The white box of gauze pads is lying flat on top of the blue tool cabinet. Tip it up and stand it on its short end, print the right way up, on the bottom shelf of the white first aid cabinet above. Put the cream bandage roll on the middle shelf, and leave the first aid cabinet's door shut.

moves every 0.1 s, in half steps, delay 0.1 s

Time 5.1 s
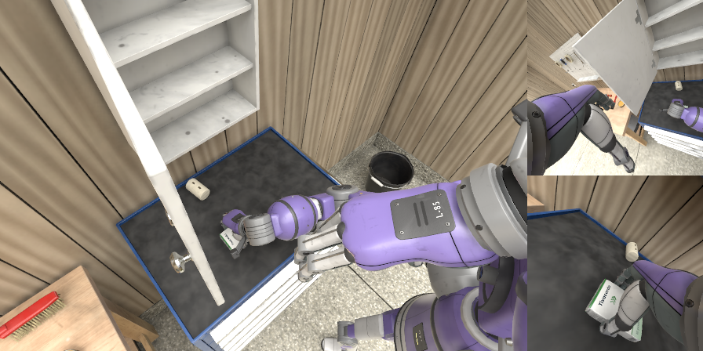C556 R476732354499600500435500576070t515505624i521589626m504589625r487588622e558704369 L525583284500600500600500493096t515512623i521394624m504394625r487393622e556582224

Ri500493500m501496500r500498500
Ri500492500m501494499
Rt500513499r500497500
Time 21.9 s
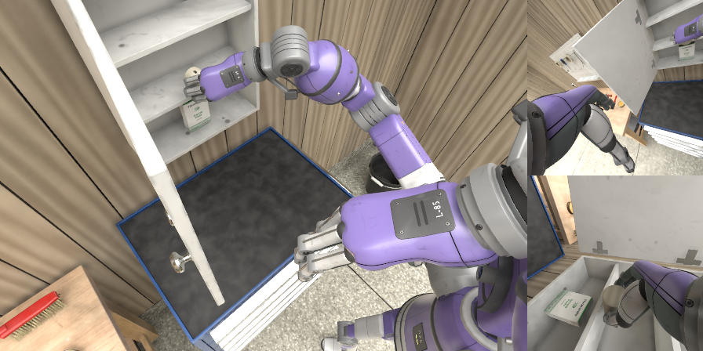C556 R464616393446556563424500435040t515519624i521573625m504574625r488568622e564632393 L525583284500600500600500493096t515512623i521394624m504394625r487393622e556582224

R462500546
R465504540
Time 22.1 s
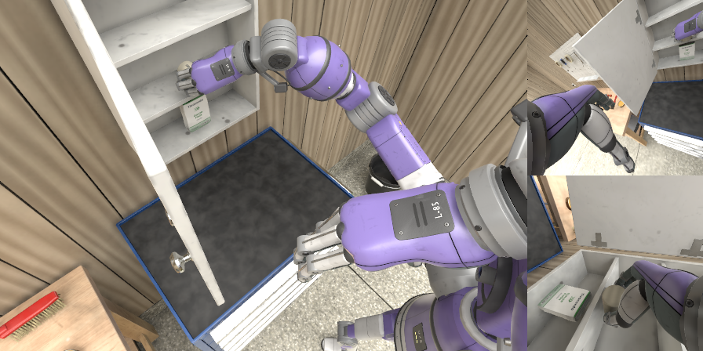C556 R459616399446556563424500435040t515519624i521573625m504574625r488568622e560631390 L525583283500600500600500493096t515512623i521394624m504394625r487393622e556582224

R474508531
R483510519
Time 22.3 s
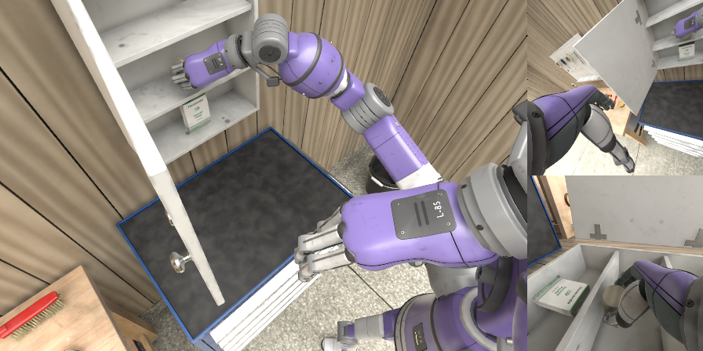C556 R456617403446556563424500435040t515519624i521573625m504574625r488568622e558630389 L525583284500600500600500493096t515512623i521394624m504394625r487393622e556582224

R491510509
R498512501
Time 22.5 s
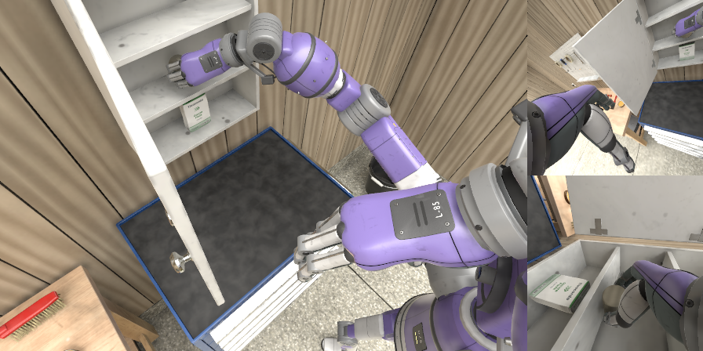C556 R454618405446556563424500435040t515519624i521573625m504574625r488568622e557630389 L525583283500600500600500493096t515512623i521394624m504394625r487393622e556582224

R500510500
R500506500
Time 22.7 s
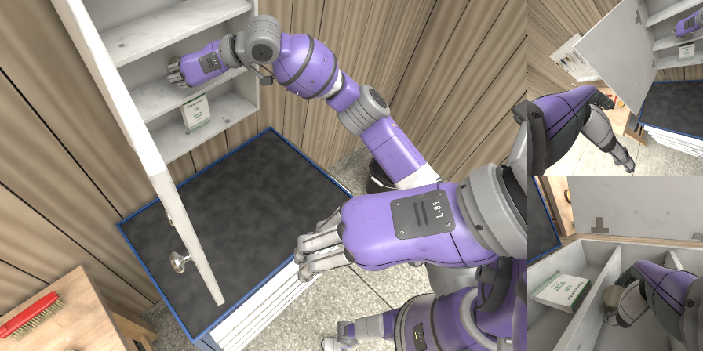C556 R453619405446555563424500435040t515519624i521573625m504574625r488568622e557631389 L525583283500600500600500493096t515512623i521394624m504394625r487393622e556582224

hold
hold
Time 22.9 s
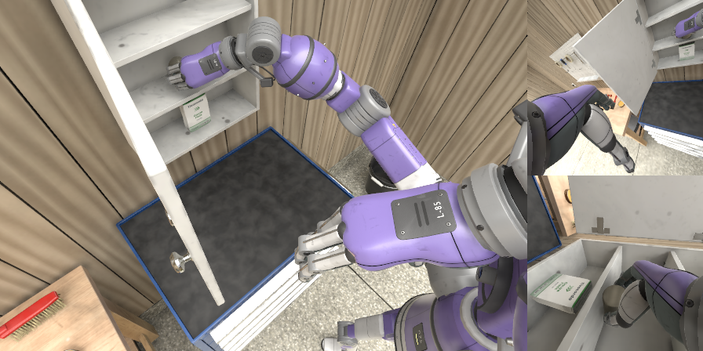C556 R453620405446555563424500435040t514519624i521573625m504574625r488568622e557632389 L525583283500600500600500493096t515512623i521394624m504394625r487393622e556582224

R500502500t502510499i500494499m501496499r500498499
R502502499t501503500i500498500m500499500r500499500
Rt500499500i500501500m500501500r500501500 L495502498502498499500
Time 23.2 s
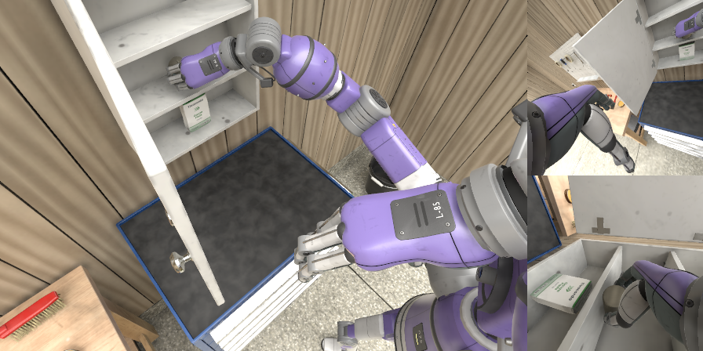C556 R453620405446555563424500435040t514518624i521573625m504574625r487568621e557632389 L525583283500600500600500493096t515512623i521394624m504394625r487393622e556582224

Rt500499500i500502500r500502500 L487508498507498496500
Rt500499500i500502500m500502500r500503500 L469520494516494491500
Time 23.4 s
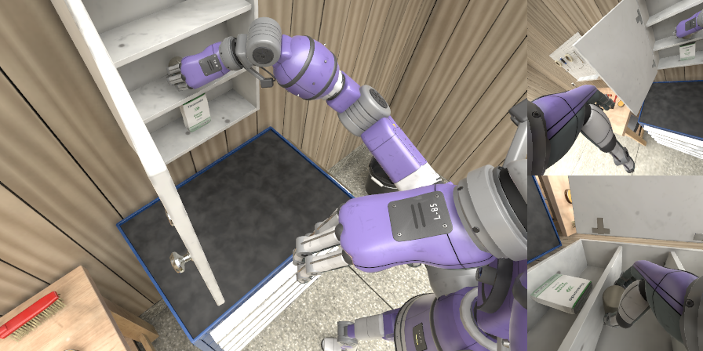C556 R454620405446555563424500435042t514517624i521574626m504576626r487568622e557632389 L525583283501600501600499493096t515512623i521394624m504394625r487393622e556582224

Rt500498500i500502500m500502500r500503500 L450532489524490486500
Rt500495500i500506500m500506500r500507500 L431542483532486480500
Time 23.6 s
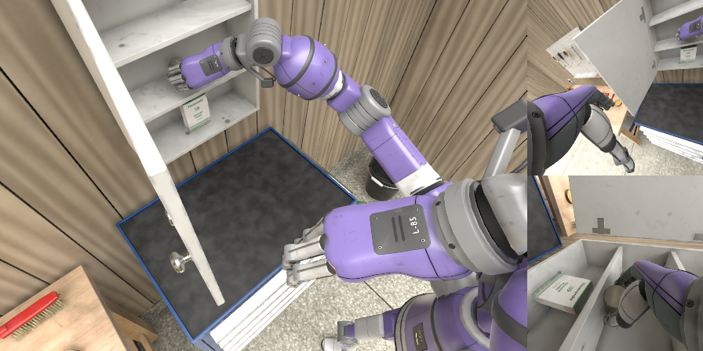C556 R454620405446555563424500435045t514517624i521575626m504577626r487571622e557632389 L519587283506599511600494497096t515512623i521394624m504394625r487393622e551586219

Rt501491500i500510500m500509500r500514500 L418548479539484476500
R501500497t501493500m500507500r500513500 L414550477540484473500
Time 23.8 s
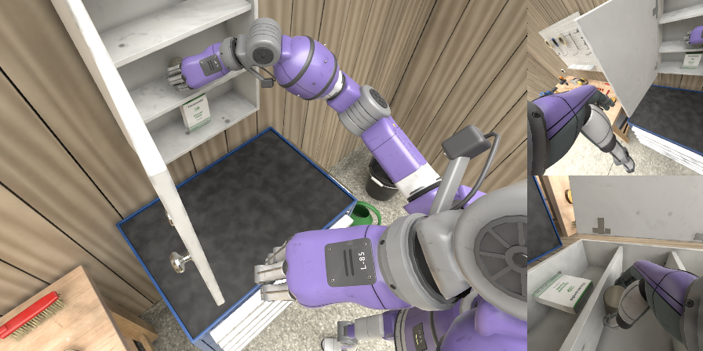C556 R454620405446555563424500435050t514514625i521578626m504580626r487575622e557632389 L513591282512597522599488500096t515512623i521394624m504394625r487393622e548588216

R504498495 L413550475541482470500
R513498486 L416544476538482470500
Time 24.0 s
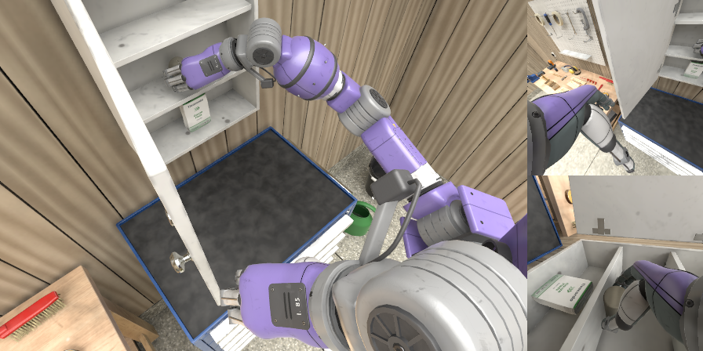C556 R454620405446555563424500435061t515509625i521584626m504585626r487584622e558632389 L504596279520591537597477504096t515512623i521394624m504394625r487393622e542594210

R524496473t500498500i500502500m500502500r500503500 L414544477537480468500e464552468
R537496456t500497500i500503500m500503500r500503500 L417540478536480466500
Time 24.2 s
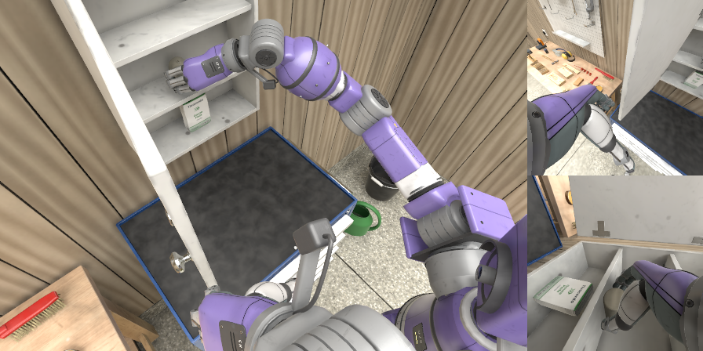C556 R456620402446555563424500435062t515508625i521585626m504586626r487586622e560632391 L493602277529579555592462507096t515512623i521394624m504394625r487393622e535603205

R552494446 L417536478536480466500
R563494449499496498500 L420534483533480465500
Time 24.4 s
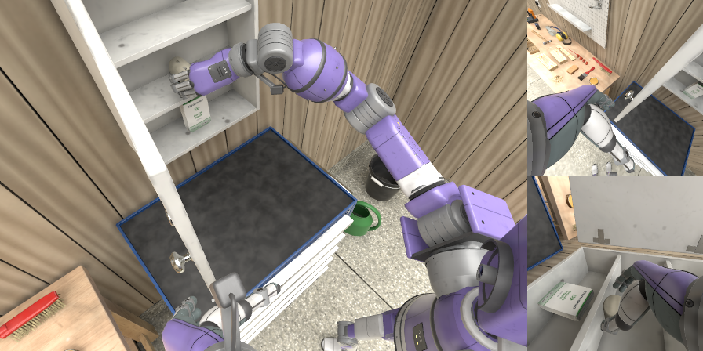C556 R460619397446555563424500435066t515507625i521587626m504587626r487588622e562633392 L486604275533569564587452507096t515512623i521394624m504394625r487393622e533606204

R574490464499492498500 L425528489531478465500
R586488491499486498500 L429526500529478466500
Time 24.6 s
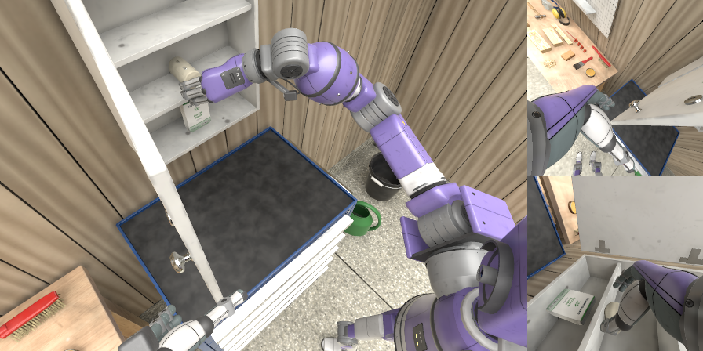C556 R468618392445555562425500433067t515506625i521588626m504588626r487588622e566634394 L477607274536556575579439507096t515512623i521394624m504394625r487393622e529611204

R596486516499482498500 L434524509529478466500
R604484531498480497500 L437524519530476463500
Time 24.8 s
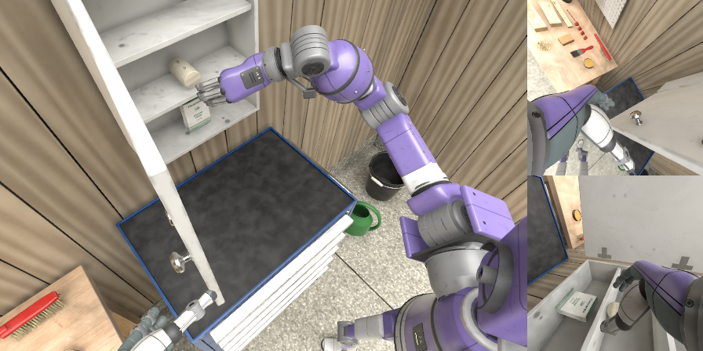C556 R477617392441555559429500430067t515506625i521588626m504588626r487588622e572635397 L470609274536542583570429506096t515512623i521394624m504394625r487393622e526614206

R605484540498478497500 L441524530530476463500
R604484543499476498500 L447528545530478463500
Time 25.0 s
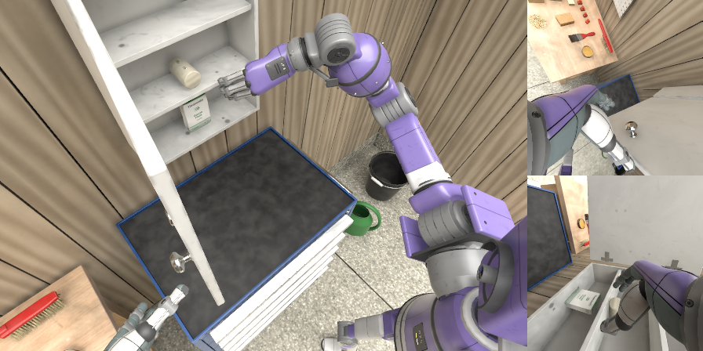C556 R491615396437556553436501423067t515506625i521588626m504588626r487588622e583639401 L461612278532523592556417502096t515512623i521394624m504394625r487393622e521619213

R606482546499476498500 L453532556530480463500
R606482546499476498500 L462538567530482463500
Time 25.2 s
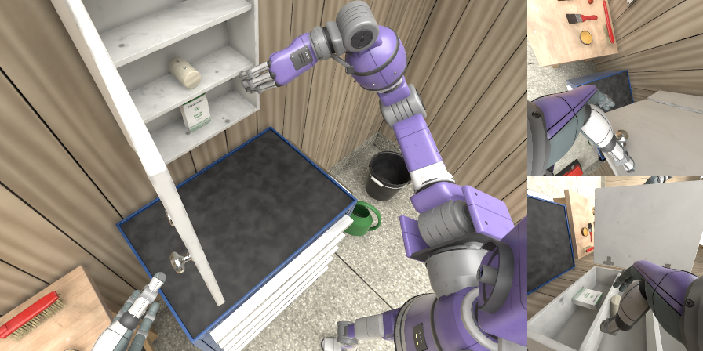C556 R499613400433556549441501419067t515506625i521588626m504588626r487588622e587640402 L457614282529512595546411497096t515512623i521394624m504394625r487393622e520621216

R606484546500476500500 L468542575529486461500
R607484544500476500500 L476548575529488461500
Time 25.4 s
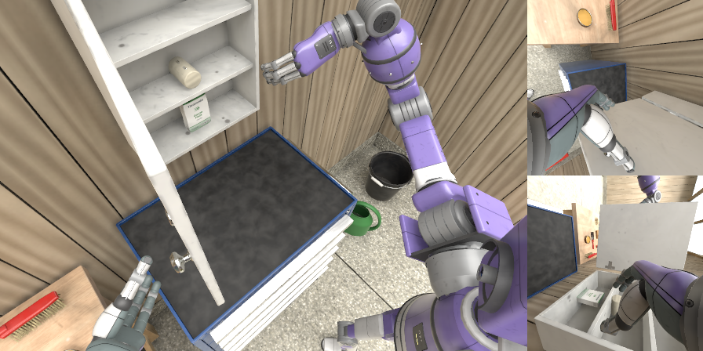C556 R511612404429556543449501414067t515506625i521588626m504588626r487588622e592642403 L453618290524498597534407489096t515512623i521394624m504394625r487393622e518625221

R602484544498476501500 L482548574525490463500
R588484538498480501500 L489542559521494468500
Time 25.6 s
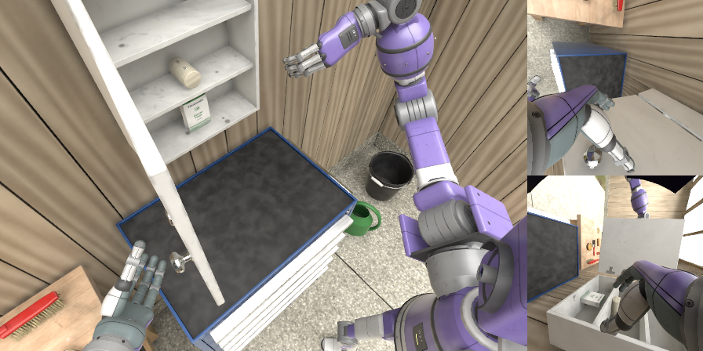C556 R522610409425556536457501410067t515506625i521588626m504588626r487588622e597644403 L450623299518484597520404480096t515512623i521394624m504394625r487393622e515631225

R569488530500484500500 L493534545516498475500
R545492519500490500500 L497524527510498485500
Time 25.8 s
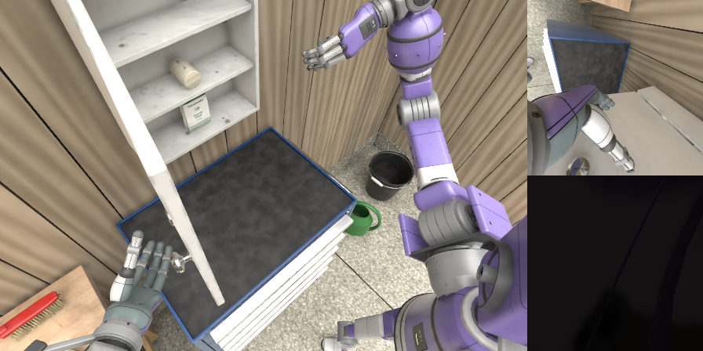C556 R531608412423556531463500407067t515506625i521588626m504588626r487588622e598644403 L449627305515475596510404474096t515512623i521394624m504394625r487393622e514635229

R522496511500494500500 L498512513505498493500
L499504503
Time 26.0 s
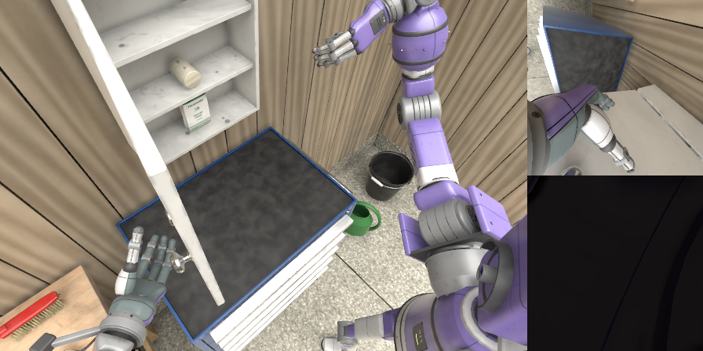C556 R535608414422555528466500406067t515506625i521588626m504588626r487588622e599644403 L449629307513471595505405470096t515512623i521394624m504394625r487393622e513638230

hold
R500500500
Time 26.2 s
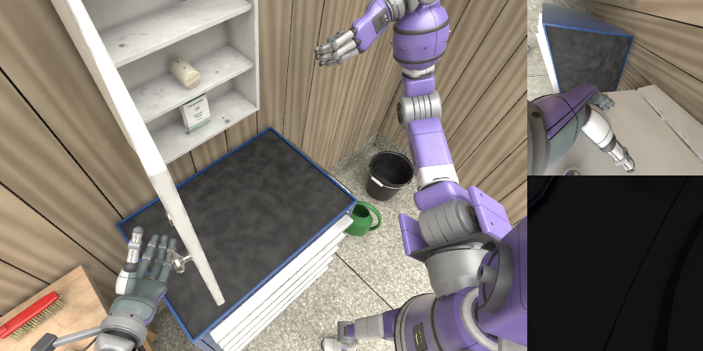C556 R535608414421555528467500406067t515506625i521588626m504588626r487588622e598644403 L449629307512471595505405470096t515512623i521394624m504394625r487393622e513639231

hold
hold
L503500501
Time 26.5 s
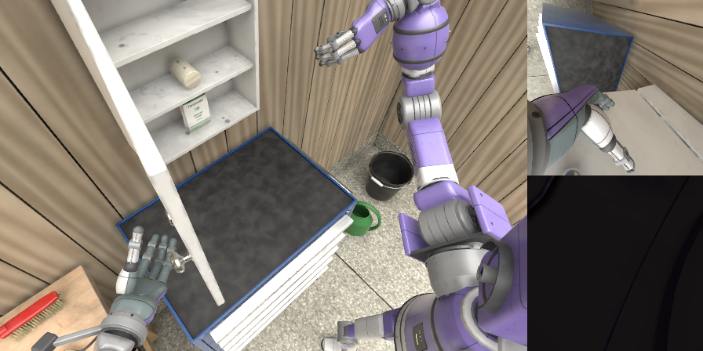C556 R535608414422556528467500406067t515506625i521588626m504588626r487588622e598644403 L449629307512471595505405470096t515512623i521394624m504394625r487393622e513639230

L506500503
L517502509501498497500
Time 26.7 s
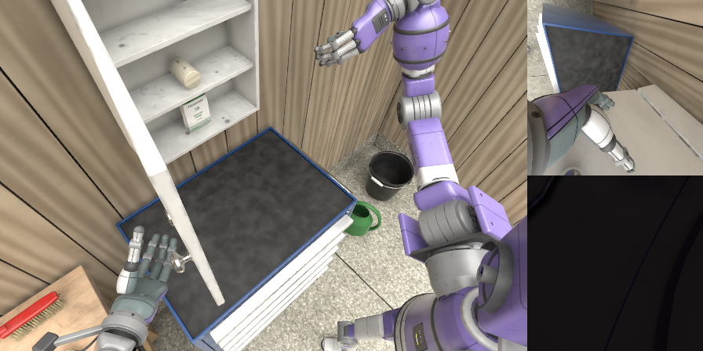C556 R535607414422556528467500406067t515506625i521588626m504588626r487588622e598644403 L449629308512471595505405470096t515512623i521394624m504394625r487393622e513639230

L527502515502496495500
L536502519503494489500
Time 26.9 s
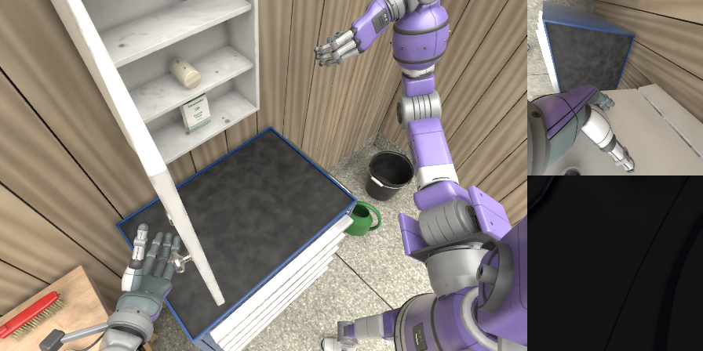C556 R535608414422556528467500406067t515506625i521588626m504588626r487588622e598644403 L451629309511470595504405470096t515512623i521394624m504394625r487393622e513640227

L543504524504490482500
L549504535505486476500
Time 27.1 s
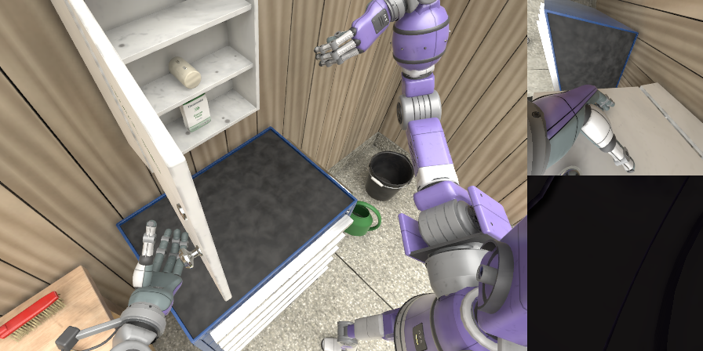C556 R535607414422556528467500406067t515506625i521588626m504588626r487588622e598644403 L455629311507469595500405469096t515512623i521394624m504394625r488393621e513643221

L552506540506486474500
L553508546507486471500
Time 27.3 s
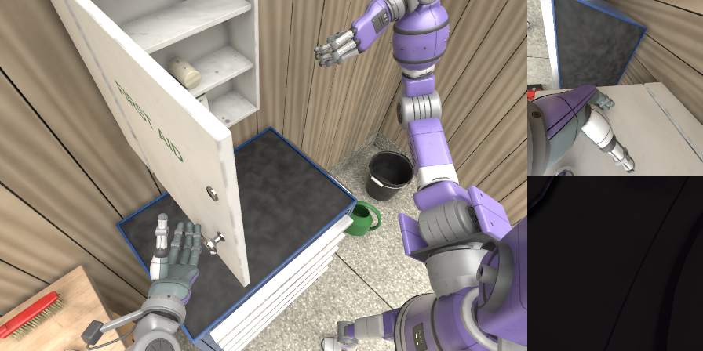C556 R535607414422556528467500406067t515506625i521588626m504588626r487588622e598644403 L460629315498467594493406467096t515512623i521394624m504394625r488393621e514644216

L551508550507484471500
L546508554507484471500
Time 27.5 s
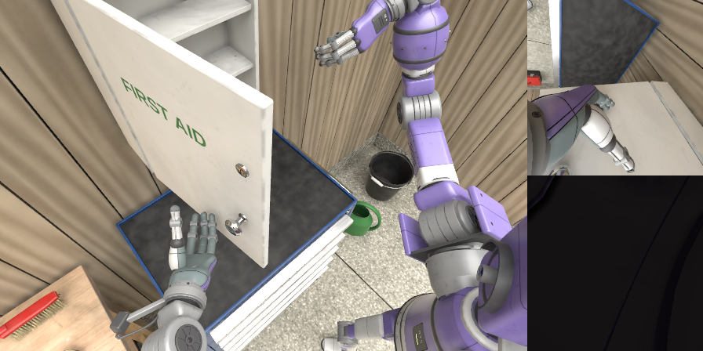C556 R535607414422556528467500406067t515506625i521588626m504588626r487588622e598644403 L465630320489465593485408463096t515512623i521394624m504394625r488393622e514645213

L539508558509486470500
L536510565509486470500
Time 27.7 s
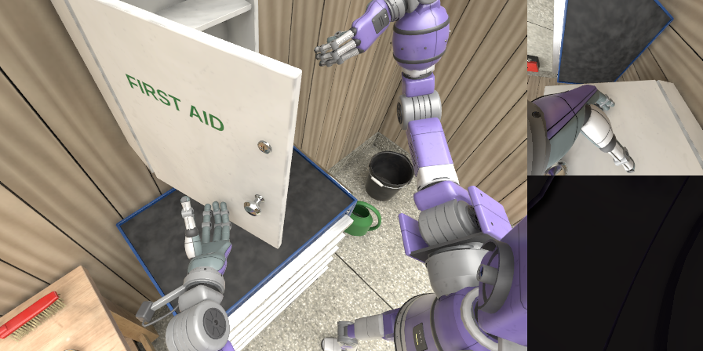C556 R535607414422556528467500406067t515506625i521588626m504588626r487588622e598644403 L470631326479464591478411460096t515512623i521394624m504394625r488393622e514644212

L531508565510486472500
L525510566510486472500
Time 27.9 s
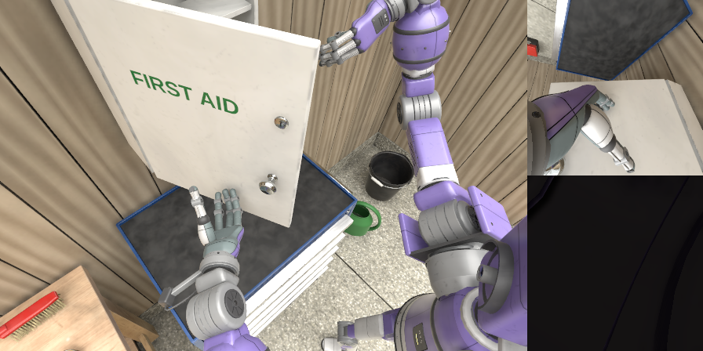C556 R535608414422556528467500406067t515506625i521588626m504588626r487588622e598644403 L473632333470463588471416455096t515512623i521394624m504394625r488393622e514642215

L519510567509486470500
L514510570510486472500
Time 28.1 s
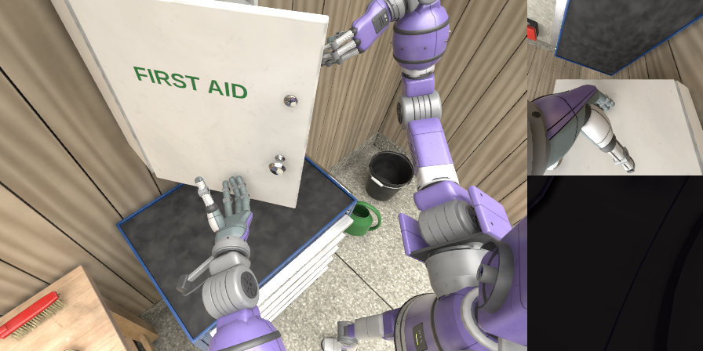C556 R535607414422556528467500406067t515506625i521588626m504588626r487588622e598644403 L475633340462464585464421450096t515512623i521394624m504394625r488393622e514639219

L508510569511488471500
L505512566511488471500
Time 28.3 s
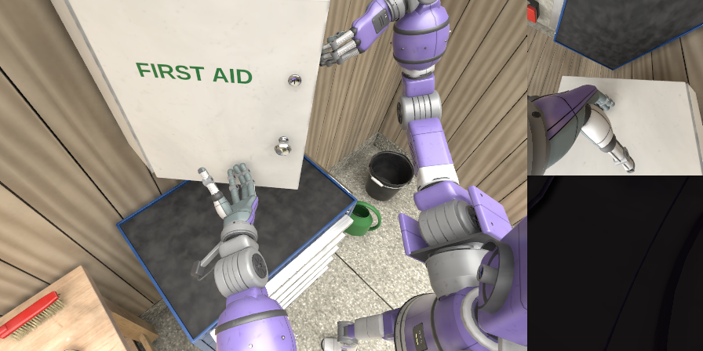C556 R535607414422556528467500406067t515506625i521588626m504588626r487588622e598644403 L476634348454465581459427445096t515512623i521394624m504394625r488393622e514636225

L500512562509488475500
L495508558511490478500
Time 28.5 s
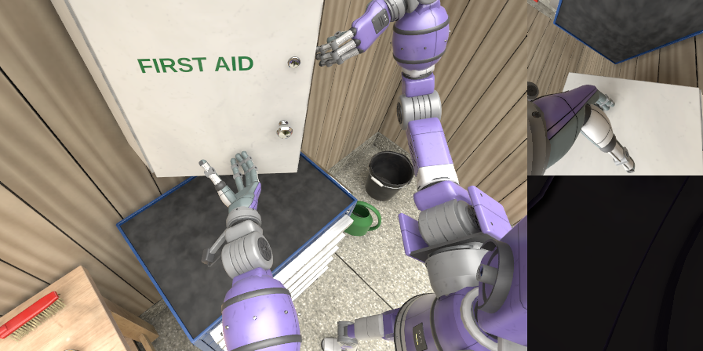C556 R535608414422556528467500406067t515506625i521588626m504588626r487588622e598644403 L476636355447467578454435440096t515512623i521394624m504394625r488393622e514634232

L493508557511490478500
L490510551509492479500
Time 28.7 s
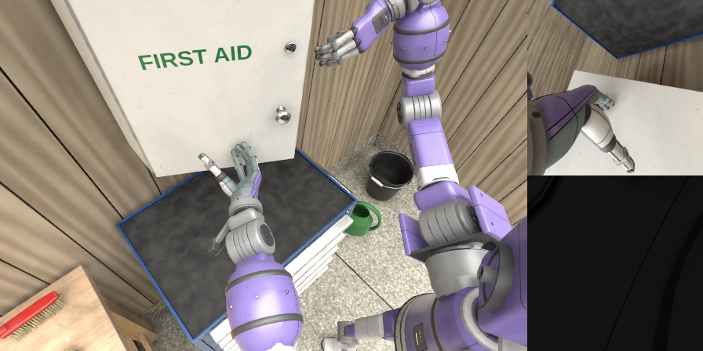C556 R535607414422556528467500406067t515506625i521588626m504588626r487588622e598644403 L475637361441468574451441436096t515512623i521394624m504394625r488393622e515633238

L488508548509492479500
L487510542508494482500
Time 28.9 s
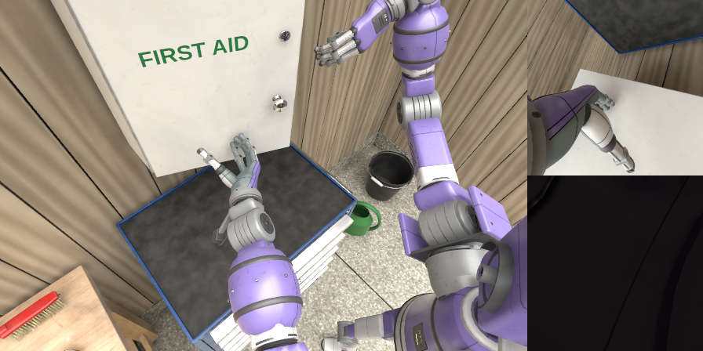C556 R535607414422556528467500406067t515506625i521588626m504588626r487588622e598644403 L474638367436471571448448432096t515512623i521394624m504394625r488393622e516634245

L486508537507494484500
L486508533507494484500
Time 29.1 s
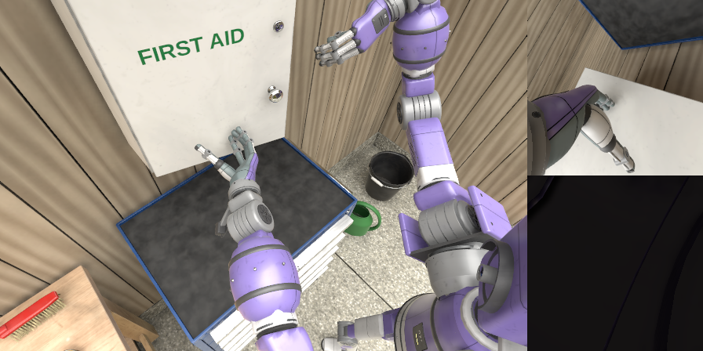C556 R535608414422556528467500406067t515506625i521588626m504588626r487588622e598644403 L472639371433473569446453430096t515512623i521394624m504394625r488393622e517636250

L487506530507494487500
L490504526506496490500
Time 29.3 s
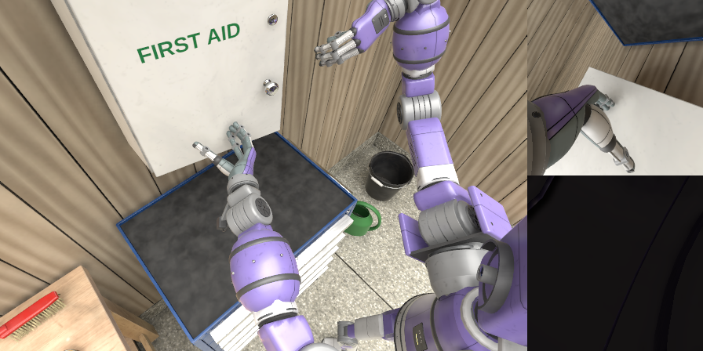C556 R535607414422556528467500406067t515506625i521588626m504588626r487588622e598644403 L470640374430475567445458427096t515512623i521394624m504394625r488393622e518638255

L490502524505496493500
L488502520
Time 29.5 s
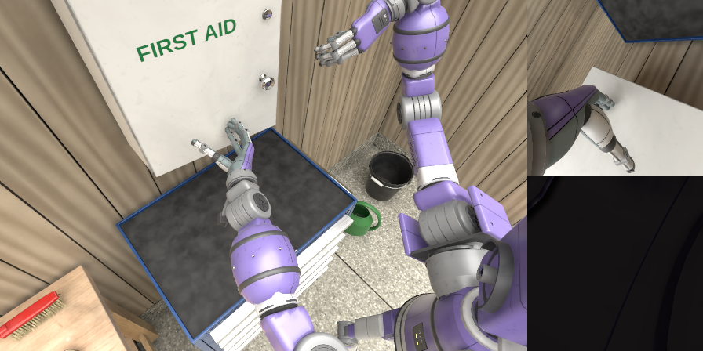C556 R535608414422556528467500406067t515506625i521588626m504588626r487588622e598644403 L469640377428476565445462426096t515512623i521394624m504394625r488393622e519640259

L489500517501498497500
L490502515
